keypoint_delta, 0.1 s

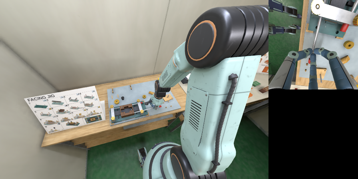R 159 647 332, -1 100 0, 6 0 100, 5, tips 0 -11 147, 9 5 147, -9 5 146. Base. Camera 734, 0 79 61, 100 0 0

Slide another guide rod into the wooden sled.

R522499504500500506505500495t500505500i495497500m504498500 B500500500
